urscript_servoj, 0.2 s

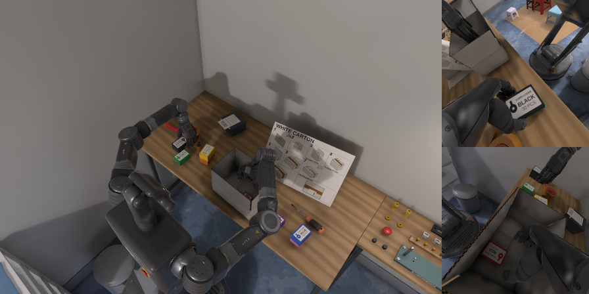R joints 75 6 -65 55 86 -91 -44, 513 4 957, -17 -26 -95, -6 97 -26, 76, tips 15 1 124, 21 92 125, 4 92 125, -12 93 122, -28 94 107. L joints 71 54 -65 58 98 -100 -83, 468 435 938, -17 26 -95, 4 97 25, 51, tips 15 -11 124, 21 -78 126, 4 -78 126, -12 -77 121, -28 -73 109. Torso joints 329. Base. Camera -127 -521 2273, 42 46 -78, 71 -70 -3
servoj([1.3154, 0.1080, -1.1354, 0.9615, 1.5074, -1.5810, -0.7599]) # right
rq_move(53) # right
set_thumb([0.015, 0.001, 0.124]) # right
set_index([0.021, 0.092, 0.125]) # right
set_middle([0.004, 0.092, 0.125]) # right
set_ring([-0.012, 0.093, 0.122]) # right
set_little([-0.028, 0.094, 0.107]) # right
servoj([1.2462, 0.9343, -1.1330, 1.0186, 1.7129, -1.7421, -1.4522]) # left
rq_move(118) # left
set_thumb([0.015, -0.011, 0.124]) # left
set_index([0.021, -0.078, 0.126]) # left
set_middle([0.004, -0.078, 0.126]) # left
set_ring([-0.012, -0.077, 0.121]) # left
set_little([-0.028, -0.073, 0.109]) # left
set_torso([0.329])
set_base([0.000, 0.000, 0.0000])

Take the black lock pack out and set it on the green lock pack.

servoj([1.2389, 0.1272, -1.1565, 0.9698, 1.4740, -1.5160, -0.7965]) # right
rq_move(54) # right
servoj([1.2392, 0.9345, -1.1338, 1.0181, 1.7126, -1.7352, -1.4558]) # left
rq_move(158) # left
set_thumb([0.016, -0.029, 0.122]) # left
set_index([0.020, -0.067, 0.124]) # left
set_middle([0.004, -0.071, 0.124]) # left
set_ring([-0.013, -0.074, 0.122]) # left
set_base([0.000, 0.000, -0.0002])
